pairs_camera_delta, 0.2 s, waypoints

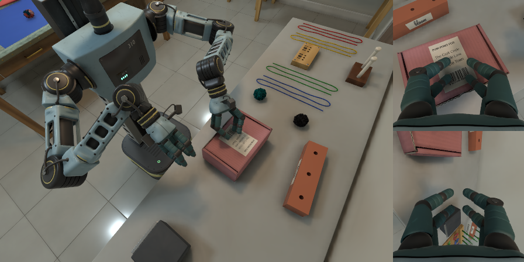R -33 74 552, 63 73 26, 44 -5 -90, 15, tips 19 -16 131, 19 15 131, -19 15 131, -19 -16 131. L 118 3 668, 34 89 31, -90 40 -16, 27, tips 18 22 131, 19 -22 131, -19 -22 131, -19 22 131. Base. Camera 688, -7 -51 -86

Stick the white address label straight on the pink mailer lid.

R: position x=+0 y=+0 z=+0 grip=+1 thumb thumb_x=+0 thumb_y=+0 thumb_z=+1 index index_x=+0 index_y=+0 index_z=+0 middle middle_x=+0 middle_y=+1 middle_z=+0 ring ring_x=+0 ring_y=-1 ring_z=+1 | L: position x=+0 y=+1 z=+2 rotation rx=+0.3 ry=-0.2 rz=-0.1 grip=+1 index index_x=+0 index_y=-1 index_z=+0 middle middle_x=+0 middle_y=+0 middle_z=+0 ring ring_x=+0 ring_y=+0 ring_z=+0 | base forward=+0 left=+0 turn_left=+0.0
